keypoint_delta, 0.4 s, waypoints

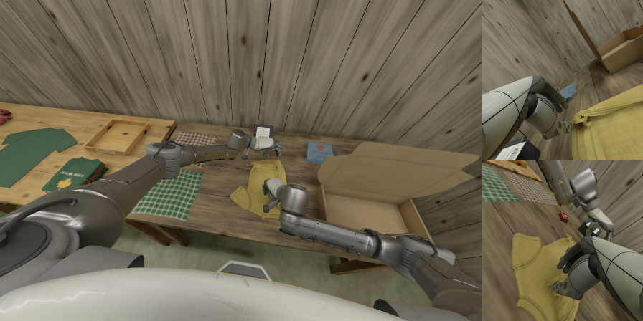R 121 652 310, 0 100 0, -23 0 97, 26, tips 15 29 134, 25 72 135, 7 72 135, -11 73 131. L 171 653 546, 45 89 7, -88 46 -11, 26, tips 15 -29 134, 25 -72 136, 6 -72 136, -12 -73 131. Base. Head 9 52. Camera 733, 0 79 62, 100 0 0

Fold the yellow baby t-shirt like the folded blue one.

R437490516516501501484501497t500499500i501502500m499502500r499502500 L466483492438512493456531483t500501500i500498499m500498500r500498500 B500500500
